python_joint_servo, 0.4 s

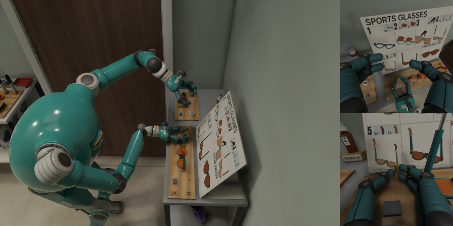R joints 62 -2 -49 89 -53 -79 158, 584 100 34, 99 -7 -14, -7 -100 -1, 7, tips 0 -12 146, 12 12 147, -12 10 147. L joints 104 68 -43 116 -116 79 -40, 608 117 268, 74 -28 -61, -36 -93 1, 51, tips 0 34 131, 12 -33 132, -12 -34 132. Torso joints 368. Camera 529 -755 1010, -2 72 -69, 100 1 -2
right.servo_j([1.079, -0.041, -0.853, 1.552, -0.931, -1.382, 2.757])
right.gripper.move(0.007)
right.move_thumb(0.000, -0.012, 0.146)
right.move_index(0.012, 0.012, 0.147)
right.move_middle(-0.012, 0.010, 0.147)
left.servo_j([1.819, 1.187, -0.746, 2.024, -2.024, 1.376, -0.691])
left.gripper.move(0.051)
left.move_thumb(0.000, 0.034, 0.131)
left.move_index(0.012, -0.033, 0.132)
left.move_middle(-0.012, -0.034, 0.132)
torso.move(0.368)

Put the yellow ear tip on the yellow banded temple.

right.servo_j([1.080, -0.041, -0.852, 1.556, -0.929, -1.384, 2.752])
right.gripper.move(0.000)
right.move_thumb(0.000, -0.008, 0.144)
right.move_index(0.012, 0.008, 0.146)
right.move_middle(-0.012, 0.006, 0.145)
left.gripper.move(0.050)
left.move_index(0.012, -0.034, 0.133)
